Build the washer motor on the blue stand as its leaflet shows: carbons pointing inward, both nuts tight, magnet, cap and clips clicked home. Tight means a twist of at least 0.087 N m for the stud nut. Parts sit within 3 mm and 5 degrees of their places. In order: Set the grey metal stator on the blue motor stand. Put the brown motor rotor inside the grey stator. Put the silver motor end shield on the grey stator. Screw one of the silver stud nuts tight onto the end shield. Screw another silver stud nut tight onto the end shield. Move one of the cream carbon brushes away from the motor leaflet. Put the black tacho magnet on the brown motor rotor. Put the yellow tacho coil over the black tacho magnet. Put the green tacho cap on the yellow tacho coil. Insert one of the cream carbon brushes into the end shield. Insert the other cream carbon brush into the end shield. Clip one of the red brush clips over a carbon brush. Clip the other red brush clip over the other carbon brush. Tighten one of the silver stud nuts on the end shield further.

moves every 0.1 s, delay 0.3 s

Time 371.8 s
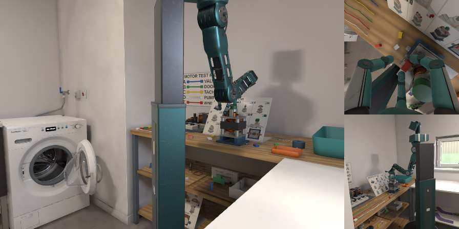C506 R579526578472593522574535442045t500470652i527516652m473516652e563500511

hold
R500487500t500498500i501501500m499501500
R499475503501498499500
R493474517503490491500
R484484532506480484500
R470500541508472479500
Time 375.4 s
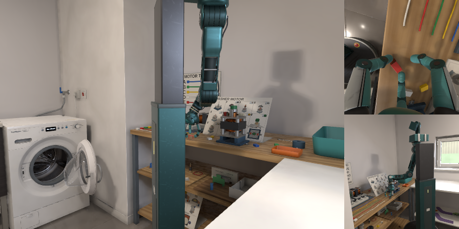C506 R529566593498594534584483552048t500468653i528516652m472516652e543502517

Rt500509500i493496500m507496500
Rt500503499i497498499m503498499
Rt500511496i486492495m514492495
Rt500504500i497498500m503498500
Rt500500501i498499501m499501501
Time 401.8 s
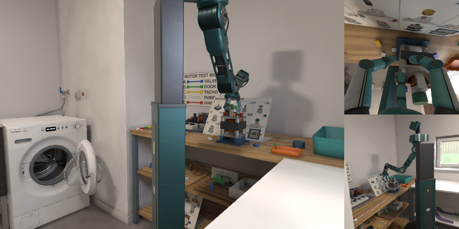C506 R591533590487597481544489411043t500472652i525514652m471517654e571489532

Rm515491495
Rm515491495
hold
Rm514492495
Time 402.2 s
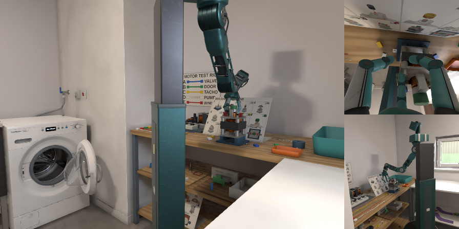C506 R591533592487597481544489411043t500472652i525514652m472516653e571489533

Rm514492494
Rm514492494
Rm515492494
R508500502
R508500501m502499500
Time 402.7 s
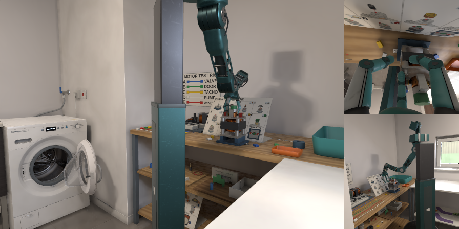C506 R591533592486597481544489411041t500472652i525514652m474515653e571489533

R505500501m492505504
Rm489506504
Rm491505503
R499500499m492505502
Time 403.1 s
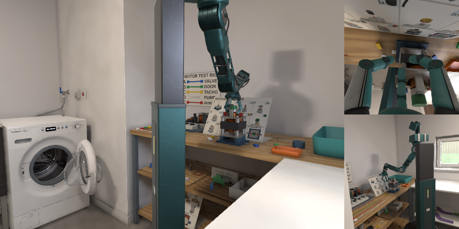C506 R593533592487597481544489411031t500472652i525514652m487508648e572488534

Rm492505503
Rm491505503
Rm491505503
R501501498m490506503
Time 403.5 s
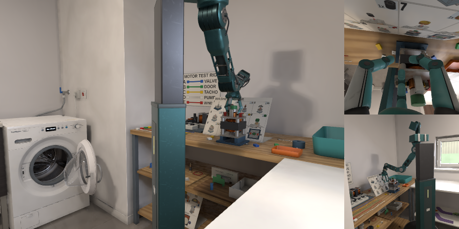C506 R594532593487597482544489411036t500472652i525514652m481511650e572488534

R502501499
R502501499m489506503
hold
Rm491505503
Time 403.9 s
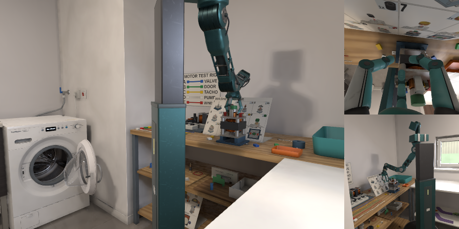C506 R594532593487597482544489411037t500472652i525514652m479512651e572487534

Rm491505503
hold
hold
R499497497t500501500i499499500m499500500
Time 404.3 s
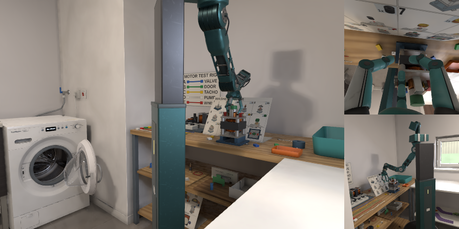C506 R595532594487597482544489411040t500472652i525514652m476514652e573487535

R500492498t500505498i494496498m506496498
R500488499t500510497i488493496m512493495
R500488500500501499500t500511496i486492494m516491493
R497492498497507497500t500497502i503502502m497502502
R494497495495512494500t500493503m492505504
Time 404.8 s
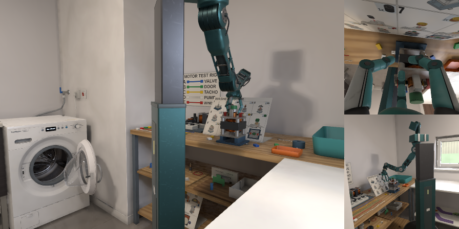C506 R595530593487597481544489411034t500475651i522512651m478513652e573487535

R492499493493515492500
R492499492493516492500
R492498492493517492500
R492499492493516492500
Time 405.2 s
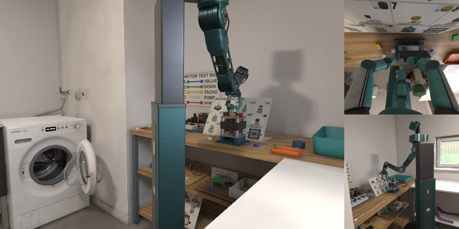C506 R593527592490597478533483407031t500475652i520512652m480512652e571487535

R493499493493516491500
R494499494493515492500
R495499496496510495500
hold
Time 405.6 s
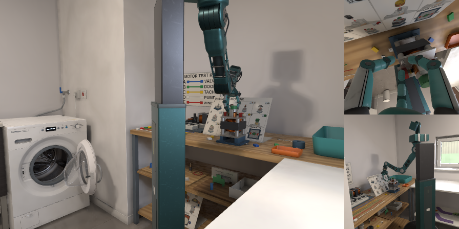C506 R590527588496595471508471405035t500474653i522513653m477513653e566490534

hold
hold
R500507499
R499514498
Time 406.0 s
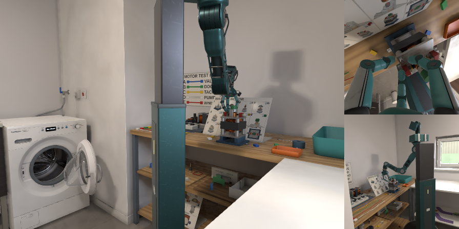C506 R589527587498594467494466406035t500474653i522513653m477513653e563491534

R498515498499500500500
R499511499
hold
hold
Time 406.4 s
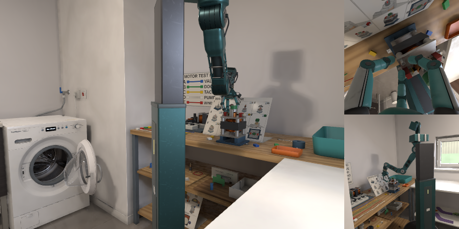C506 R589530586498594466495466406035t500474653i522513653m477513653e563492533

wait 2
Ri501501500
Rm507496501
Ri493496501m509495499
Ri491495500m510494499
Rm512493497
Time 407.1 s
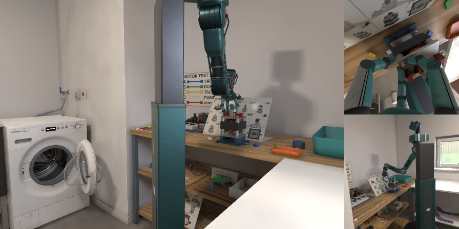C506 R588532586498594466494466406035t500474653i522513652m477513653e562492532

Rm511493496
Rm512493495
Rm512493494
Rm513492493
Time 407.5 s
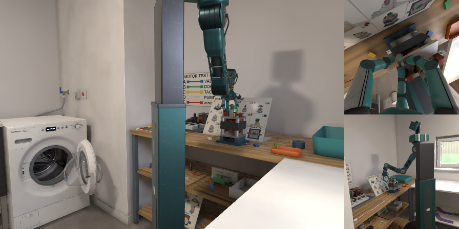C506 R589531586498594466494466406024t500474653i518510653m487507652e562492533

Rm513493492
hold
Rm511494493
hold
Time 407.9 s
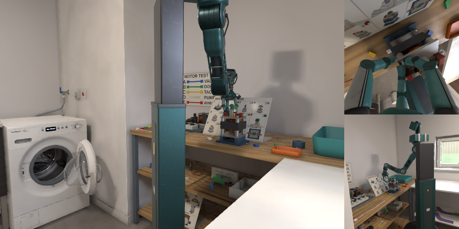C506 R588531586498594466494466406018t500474653i516509653m493504651e562492533

Rm511494493
Rm511494493
Ri498498500m511494493
Ri498498500m511495493
R502501502i498498500m511495493
R501501502i499498499m511495493
Ri498497499m511495493
Ri498497499m511495494
Ri497496499m510496494
Ri497496499m510496494
Ri486492494m514492490
Ri486492492
hold
Ri487493493
hold
hold
Ri488493494
hold
Rm515491489
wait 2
R502500502501505500500
R503500502501510500500
R503500502500514500500
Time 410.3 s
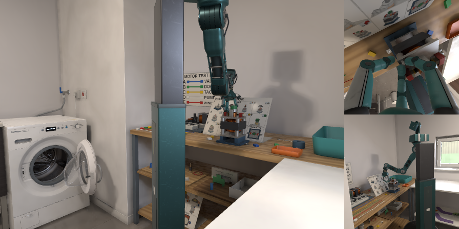C506 R588532586498594465495465406017t500474653i515509652m494504650e562492533

R503501502500513500500
R502501502500508500500
R502500502
hold
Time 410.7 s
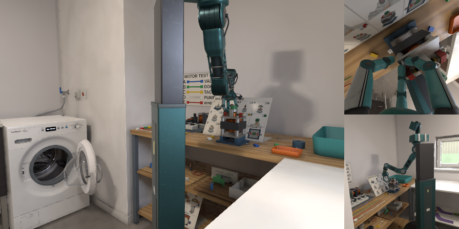C506 R588531586494594466484466408017t500474653i515509652m494504650e562492533

hold
R502500502501501500500
Ri508505500m493504500
Ri507504499
Rm493504500
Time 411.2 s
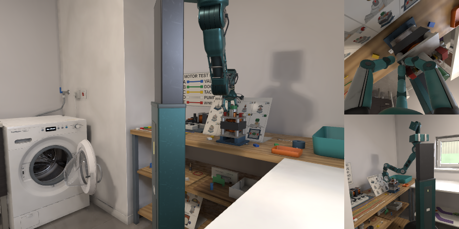C506 R588532586491594466478465409017t500474653i515509652m494504650e562492533

Ri505503500m492504500
Ri501500501m493504502
Ri499499501m496502502
Rm499501502
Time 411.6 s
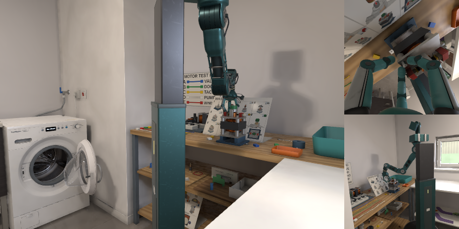C506 R589532587491594467477466409026t500474653i521512651m488507650e563492533

hold
hold
hold
R500492500
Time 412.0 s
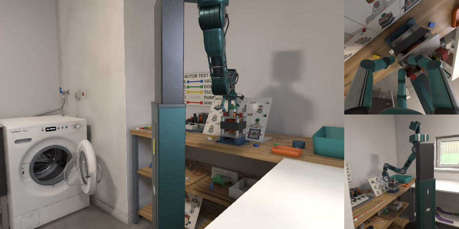C506 R589531586491594467477466409031t500474653i521512652m482510652e563492533

R500485499
R500487500
hold
hold
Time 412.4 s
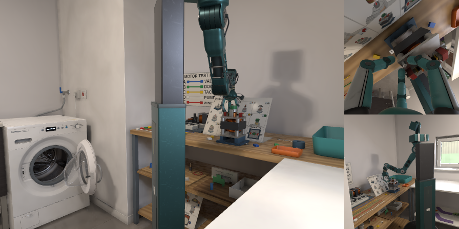C506 R589531587491594467477466409030t500474653i521512652m483510652e563492533

hold
R500500499503494501500t500506500i496498501m503498501
R500499498506488503500t500511500
R500499497507485504500t500506500i496498500m504498500
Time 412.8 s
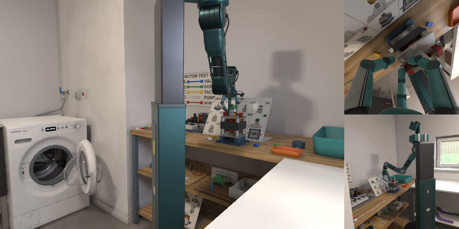C506 R589527587491594467477466409030t500474653i521512652m483510652e563491534

R500500497507484505500t500506500i494497500
R501500497507484505500t500503499i495497498m505497498
R501500497507485505500t500507497i490494495m510494495
R501500497507485504500t500501500i499499500m500500501
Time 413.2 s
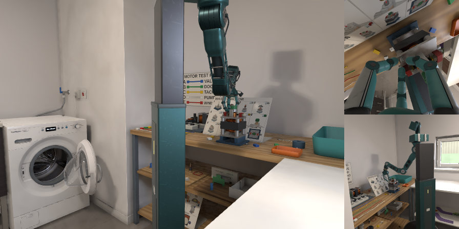C506 R588527586492596473493473404020t500482653i517510653m486508653e564492531

R500500497507485504500m497502501
R500499498507485505500
R500499498507486505500
R501501499504491503500
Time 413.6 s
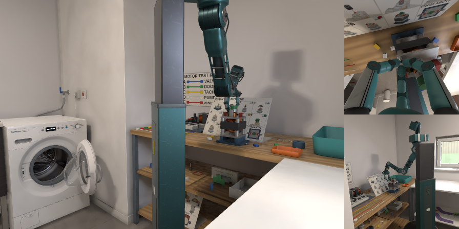C506 R589527585491598481517483403008t500486652i511506651m491505651e565494528

R501502499
hold
hold
hold
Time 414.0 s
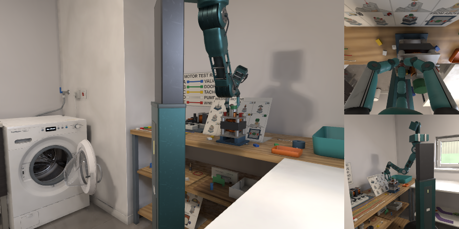C506 R589527585489598487533491406014t500485653i513507653m487508652e567494525

R500505500
R500510500
R500511500
R500508500
hold
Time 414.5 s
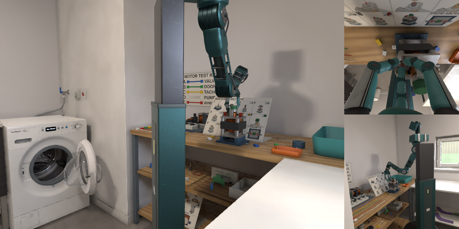C506 R589528585489598487533491406014t500485653i513507653m487508652e567495525

R499504499m499500501
hold
Rm499501502
Rt500503500i498499500m500500501
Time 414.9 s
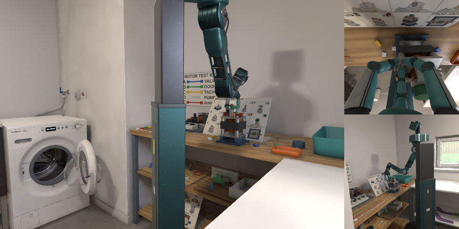C506 R589531585488598487533491406013t500485653i513507652m488507651e566495525

R500505499499503501500t500505500i496498500m503498501
R501506500499505502500t500505500m504498500
R501506500499504501500t500501499i496498500m500500499
Rt500506497i497498498m506497496
Rt500512493i489494493m514492491
Rt500519490i483490488m522487486
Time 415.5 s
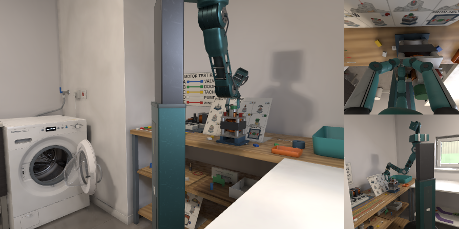C506 R589531585486598486530491405009t500486654i510506652m488507653e567494525

Ri482490487m523487485
Rt500519490i482490488m522487486
hold
hold
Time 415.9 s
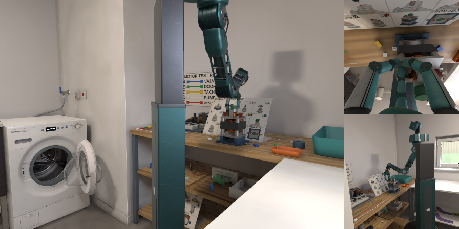C506 R589531585486598486528491405007t500487653i508505651m488507652e567495525

Rm522487485
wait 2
Rm522487485
Ri483491489m522487485
Rm522486485
Rm522486485
Rm521486485
Ri483491489m521486485
Ri483491489m521486485
Ri483491489m521486485
R499505499499503500500i483491489m521486485
R500505499499507500500i483491489m521486485
R500505498499511500500i483491489m521486485
R500504498499513499500i482491489m521486485
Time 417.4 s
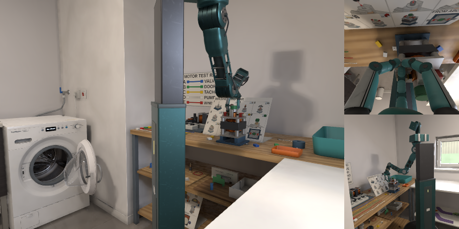C506 R589531585486598487528491404007t500487653i508505651m488507652e567495525

R500504499499511499500t499518490i482491489m521486485
Rt499518490i482491489m521486485
Rt499518490i482491488m521486485
Rt499518490i482491489m521486485
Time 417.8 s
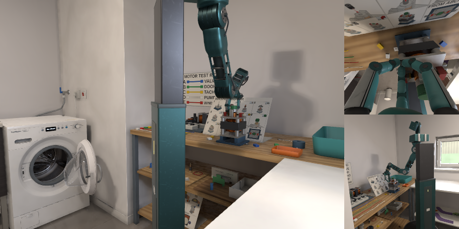C506 R589531585484598489514491401007t500488653i508505651m488507652e566496524

Rt499518490i482491489m521486485
Rt499518490i482491489m521486485
Rt499518490i482491489m521485485
Rt499518490i482491489m521485485
Rt499518490i482491489m521485485
Rt499518490i482491489m521485485
Rt499518490i482491489m521485485
Rt499518490i482491489m521485485
Rt499518490i482491489m521485485
Rt499518490i482492489m521485485
Rt499518490i482492489m521485485
Rt499518490i482492489m521485485
Rt499518490i482492489m521485485
Rt499518490i482492489m521485485
Rt499518490i482492489m521485485
Rt499518490i482492489m521485485
Rt499517490i482492489m521485485
Rt499517490i482492489m521485485
Rt499517490i482492489m521485484
Rt499517490i482492489m521485484
Rt499517490i482492489m521485484
Rt499517490i482492489m521485484
Rt499517490i482493489m521485484
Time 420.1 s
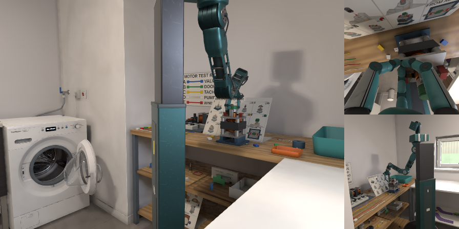C506 R589531585484598490512491401007t500488652i508505651m488507652e565496523

Rt499517490i482493489m521485484
Rt499517490i482493489m521485484
Rt499517491i482493490m521485485
Rt499517491i482493490m522485485
Rt499517491i482493490m522485485
Rt499517490i482493489m522485484
Rt499515492i485494491m519487487
R500503499t500506497i493497497m508494495
R500501499t500499500i500500501m499500500
Ri501501500
R499501499t500498500i502501500m499501500
Rt500498500
hold
Ri501501500m499501500
hold
Rm498501500
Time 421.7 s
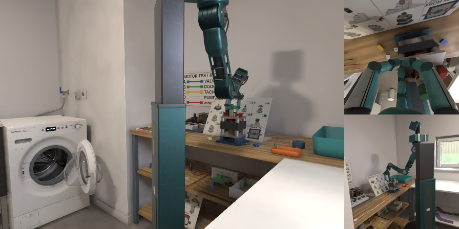C506 R589531585484598489511491401011t500486652i510506651m487508652e565496523

hold
hold
Ri501501501m497502501
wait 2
R499496499
R499491499m497502501
R500488500500500500500
R501488501t500499500m501499500
R501492500i501501501
hold
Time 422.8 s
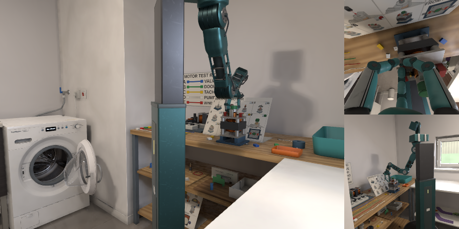C506 R589529584484598488511490401014t500485652i511507651m485509653e565496523

Ri502501501
hold
hold
hold
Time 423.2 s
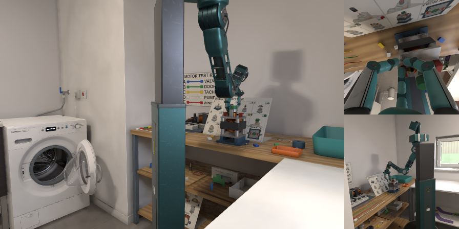C506 R589526585484598488511490401014t500484652i513507652m486508653e566495524

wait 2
R500492500t500494500i505503500m496503500
R500483500t500489500i510506500m491505500
R500477501t500484500i514508500m486508500
R499476500t500482500i516509500m484509500
R499480500t500482500i516509500m484509500
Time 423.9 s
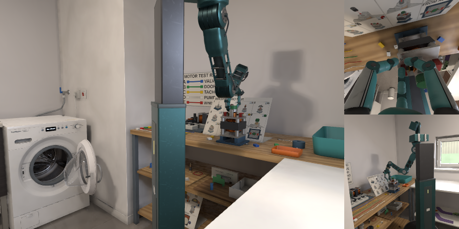C506 R589524585484598488511490401019t500482652i515509652m484509652e566495525

R498486500t500488500i512507500
R497491500
R496494500
R495496500
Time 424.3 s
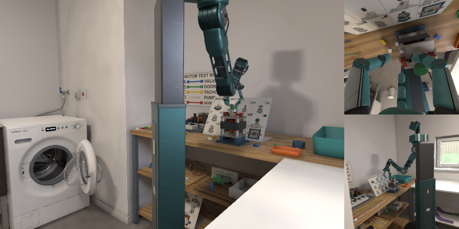C506 R589515585484598489511490401061t500460653i533519653m467519653e568493528

R495497500
R494498499
R493498499
R493497500
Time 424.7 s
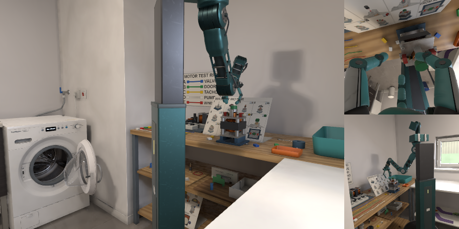C506 R587513585484598489511490401070t500457652i538522652m463521653e568492529

R492497500
R492497500
R492497499
R492497499
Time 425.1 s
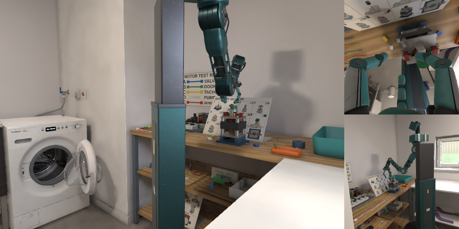C506 R584512585484598488511490401070t500457652i538522652m463521653e567493529

R491497499
R491497499
R492497499
R493498499
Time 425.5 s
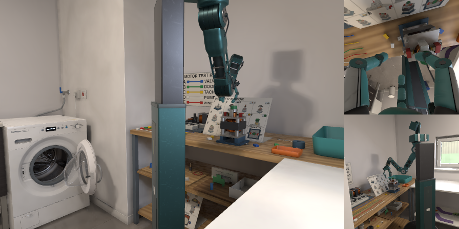C506 R581511584484598488511490401070t500457652i538522652m463521653e566493529

R493498499
R492497499
R492497499
hold
